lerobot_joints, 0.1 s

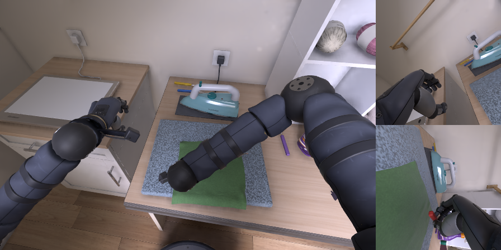R joints 85 5 -124 113 45 -115 103, 430 -107 829, 10 -68 -73, 99 -1 14, 3, tips 15 41 123, 21 62 126, 4 55 124, -13 53 121, -27 55 109. L joints 20 43 -28 138 7 -82 48, 501 204 952, 43 1 -90, -90 0 -43, 39, tips 15 -20 124, 21 -74 125, 4 -74 125, -13 -75 122, -28 -77 110. Torso joints 662. Base. Head 0 50. Camera 127 2 1369, 64 0 -77, 0 -100 0
{"right_j1.pos": 85.4, "right_j2.pos": 5.3, "right_j3.pos": -124.0, "right_j4.pos": 112.9, "right_j5.pos": 44.5, "right_j6.pos": -115.5, "right_j7.pos": 103.5, "right_grip.pos": 3, "right_thumb_x.pos": 14.9, "right_thumb_y.pos": 40.6, "right_thumb_z.pos": 122.9, "right_index_x.pos": 21.1, "right_index_y.pos": 62.1, "right_index_z.pos": 126.0, "right_middle_x.pos": 4.2, "right_middle_y.pos": 54.8, "right_middle_z.pos": 123.8, "right_ring_x.pos": -12.5, "right_ring_y.pos": 53.1, "right_ring_z.pos": 121.5, "right_little_x.pos": -27.1, "right_little_y.pos": 55.3, "right_little_z.pos": 109.0, "left_j1.pos": 20.0, "left_j2.pos": 42.9, "left_j3.pos": -28.4, "left_j4.pos": 138.4, "left_j5.pos": 7.0, "left_j6.pos": -81.8, "left_j7.pos": 48.1, "left_grip.pos": 41, "left_thumb_x.pos": 14.8, "left_thumb_y.pos": -19.8, "left_thumb_z.pos": 124.3, "left_index_x.pos": 21.1, "left_index_y.pos": -74.2, "left_index_z.pos": 125.2, "left_middle_x.pos": 3.6, "left_middle_y.pos": -74.3, "left_middle_z.pos": 125.2, "left_ring_x.pos": -12.7, "left_ring_y.pos": -75.0, "left_ring_z.pos": 121.7, "left_little_x.pos": -27.6, "left_little_y.pos": -77.0, "left_little_z.pos": 109.5, "t1.pos": 661.6, "forward.pos": 0.0, "left.pos": 0.0, "turn_left.pos": 0.0, "pan.pos": 0.0, "tilt.pos": 50.1}

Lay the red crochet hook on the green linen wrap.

{"right_j1.pos": 86.2, "right_j2.pos": -2.9, "right_j3.pos": -125.6, "right_j4.pos": 106.8, "right_j5.pos": 56.3, "right_j6.pos": -115.4, "right_j7.pos": 112.1, "right_grip.pos": 0, "right_thumb_x.pos": 17.6, "right_thumb_y.pos": 55.7, "right_thumb_z.pos": 116.8, "right_index_x.pos": 20.1, "right_index_y.pos": 45.4, "right_index_z.pos": 120.1, "right_middle_x.pos": 4.3, "right_middle_y.pos": 54.8, "right_middle_z.pos": 123.6, "right_ring_x.pos": -12.5, "right_ring_y.pos": 53.0, "right_ring_z.pos": 121.5, "right_little_x.pos": -27.2, "right_little_y.pos": 55.3, "right_little_z.pos": 109.1, "left_j1.pos": 20.1, "left_j2.pos": 43.0, "left_j3.pos": -28.3, "left_j4.pos": 138.5, "left_j5.pos": 7.2, "left_j6.pos": -81.9, "left_j7.pos": 48.1, "left_grip.pos": 41, "left_thumb_x.pos": 15.0, "left_thumb_y.pos": -20.4, "left_thumb_z.pos": 124.4, "left_index_x.pos": 21.0, "left_index_y.pos": -74.2, "left_index_z.pos": 125.2, "left_middle_x.pos": 3.6, "left_middle_y.pos": -74.3, "left_middle_z.pos": 125.2, "left_ring_x.pos": -12.7, "left_ring_y.pos": -75.1, "left_ring_z.pos": 121.6, "left_little_x.pos": -27.7, "left_little_y.pos": -77.2, "left_little_z.pos": 109.5, "t1.pos": 660.5, "forward.pos": 0.0, "left.pos": 0.0, "turn_left.pos": 0.0, "pan.pos": 0.0, "tilt.pos": 50.0}
